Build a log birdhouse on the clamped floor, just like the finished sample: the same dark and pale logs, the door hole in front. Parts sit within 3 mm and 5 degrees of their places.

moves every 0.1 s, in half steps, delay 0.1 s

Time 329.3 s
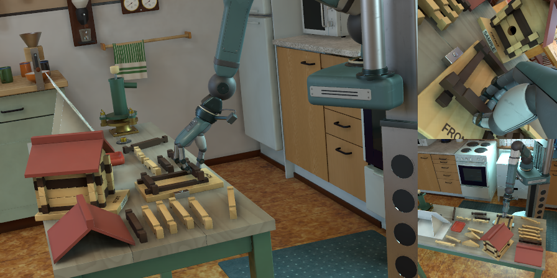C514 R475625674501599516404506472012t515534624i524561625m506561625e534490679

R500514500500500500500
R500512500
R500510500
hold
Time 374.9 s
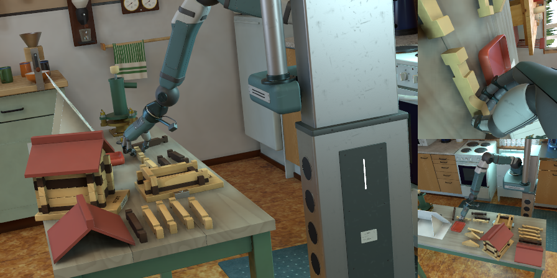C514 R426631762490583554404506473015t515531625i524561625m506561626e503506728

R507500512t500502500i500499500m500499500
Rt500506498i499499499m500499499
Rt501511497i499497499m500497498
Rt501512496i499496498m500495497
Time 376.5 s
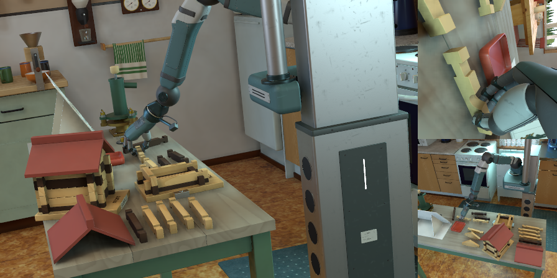C514 R427631763491583555404507474012t516533624i524560625m506559626e504506729

R513500520
R512500519
hold
hold
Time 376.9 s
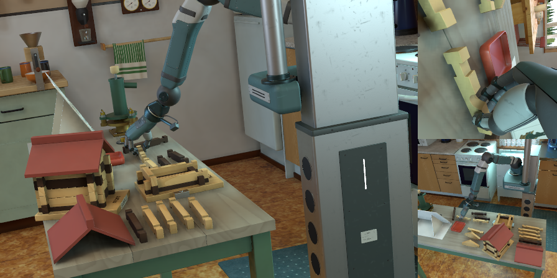C514 R427631764491583555404507474012t516533624i524560625m506559626e504506729

R514476522498500501500
R523450533498502501500
R540436558498510501500
R561436582497516502500
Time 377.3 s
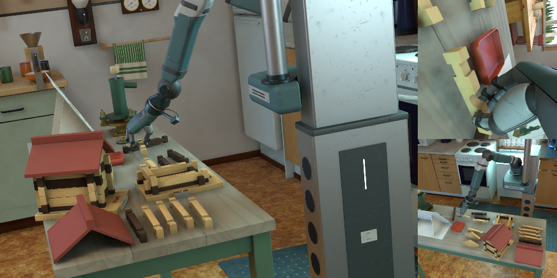C514 R430623768493583555403506478012t516533624i524560625m506559626e508499730

R579442601498520501500
R589446608500520503500
R597448609500522503500
R601450607498522501500
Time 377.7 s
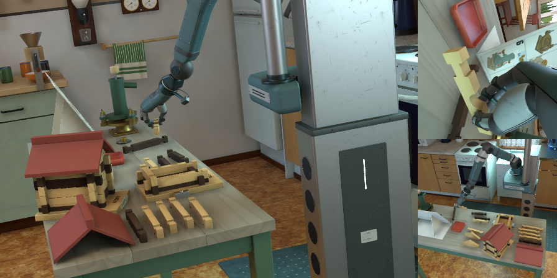C514 R446611786500583556400505493012t516533624i524560625m506559626e519489736

R592458593498518501500
R578468574500514500500
R552484551
R530496532498502501500
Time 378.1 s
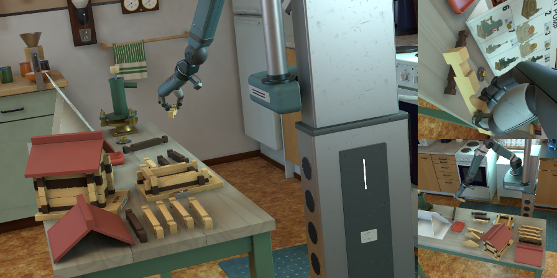C514 R458604798506583555400505504012t516533624i524560625m506559626e527484739

Rt500511497
hold
R519500518 B499500501
B494500507
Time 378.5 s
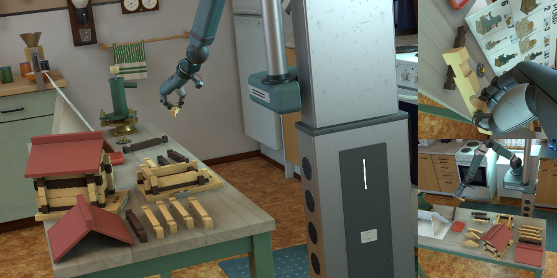C514 R459604798507583555400505505012t515533624i524560625m506559626e527484739

B485500518
B475499532
R515498513 B465499544
B455498554
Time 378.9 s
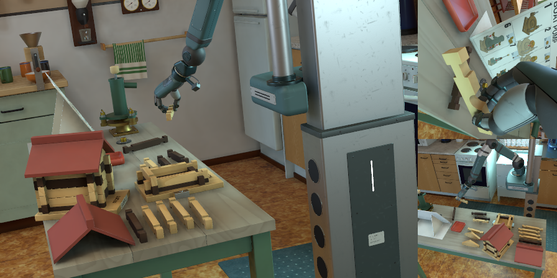C514 R452604778502583555400505496012t515533624i524560625m506559626e526484725

R515500516 B448497562
B442496570
R514498515 B439496574
R517498509501498502500 B437495578
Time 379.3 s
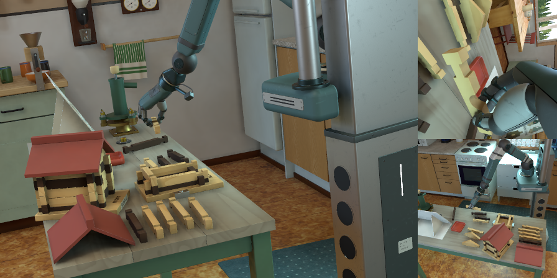C514 R443605731491584554403505476012t515533624i524560625m506559626e527483691

B436495577
B438496573
B443496568
B449497563
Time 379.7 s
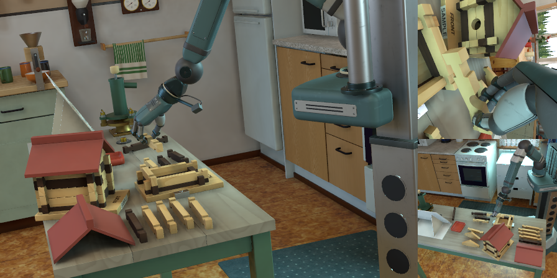C514 R447604674478583551411505455012t515533624i524560625m506559626e537483655

B456498554
B464498543
R505502516 B474499532
B485499517
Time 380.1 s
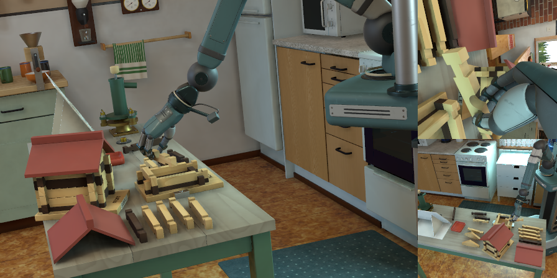C514 R454603641471583548418505443012t515533624i524560625m506559626e546483634

R502502516
R501502517497500500500
hold
hold
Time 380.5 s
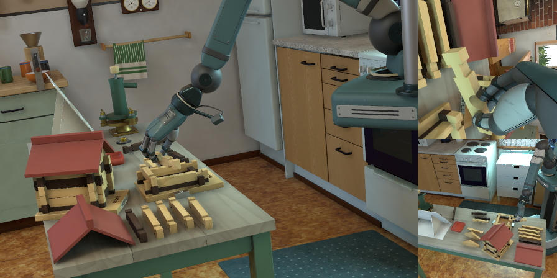C514 R455604640472583548418505443012t515533624i524560625m506559626e547483633

hold
hold
hold
R512504539500504500500
